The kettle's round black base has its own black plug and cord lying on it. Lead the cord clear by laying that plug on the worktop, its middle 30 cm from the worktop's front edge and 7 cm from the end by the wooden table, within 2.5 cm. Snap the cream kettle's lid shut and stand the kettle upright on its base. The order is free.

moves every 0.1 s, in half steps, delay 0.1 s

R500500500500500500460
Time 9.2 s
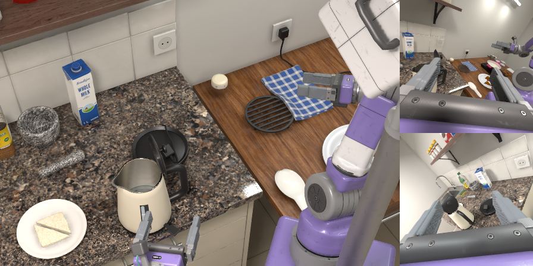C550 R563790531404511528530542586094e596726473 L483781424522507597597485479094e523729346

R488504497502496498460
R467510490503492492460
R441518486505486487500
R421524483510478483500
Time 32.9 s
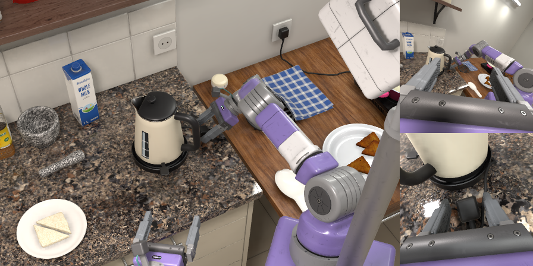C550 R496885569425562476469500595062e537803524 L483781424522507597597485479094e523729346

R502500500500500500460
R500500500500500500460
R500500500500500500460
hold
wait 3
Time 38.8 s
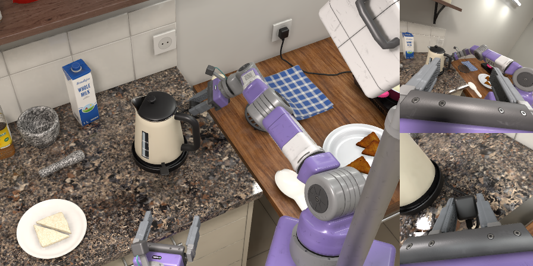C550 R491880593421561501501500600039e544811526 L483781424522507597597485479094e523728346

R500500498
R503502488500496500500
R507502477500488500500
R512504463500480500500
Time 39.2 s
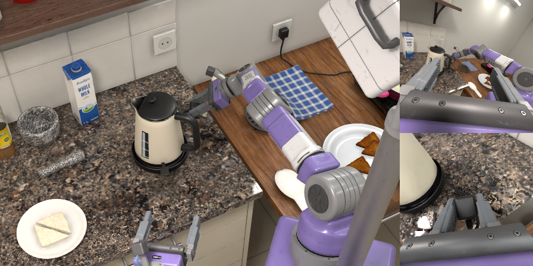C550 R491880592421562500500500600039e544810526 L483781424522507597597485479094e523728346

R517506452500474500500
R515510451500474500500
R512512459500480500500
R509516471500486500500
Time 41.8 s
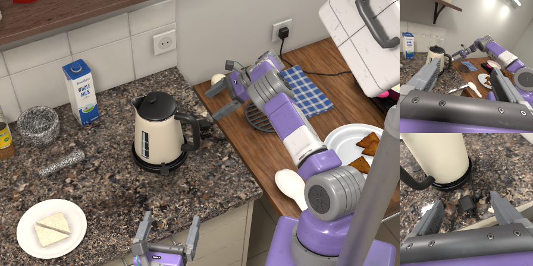C550 R508864581423562483477499597088e543793526 L483781424522507597597485479094e523728346

R544446503
R532464501
R516482502
Re500504500
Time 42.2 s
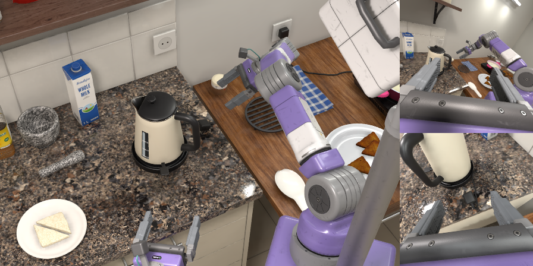C550 R516853581423562482477499597088e547784526 L483781424522507597597485479094e523728346

hold
hold
hold
hold
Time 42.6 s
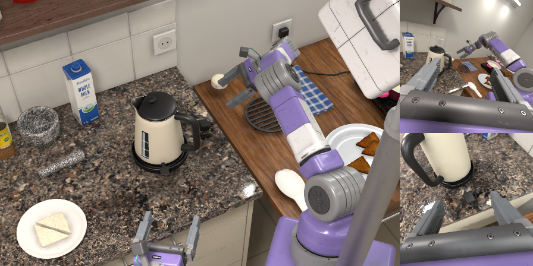C550 R516853581423562482477500597088e547784526 L483781424522507597597485479094e523729346

hold
hold
hold
hold
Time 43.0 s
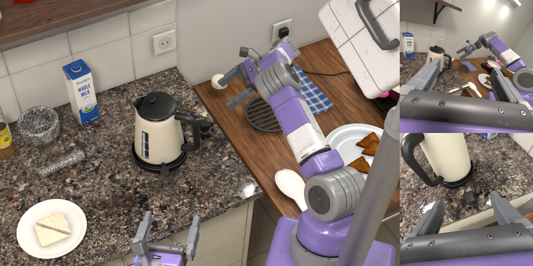C550 R516853581423562482477500597088e547784526 L483781424522507597597485479094e523729346

hold
hold
hold
hold
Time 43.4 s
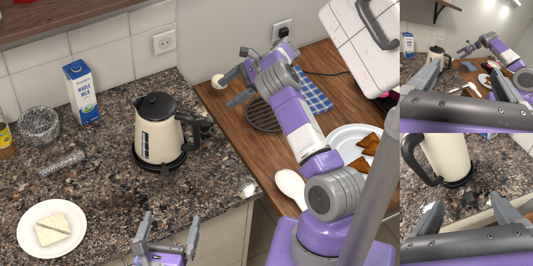C550 R516853581423562482477500597088e547784526 L483781424522507597597485479094e523729346

done
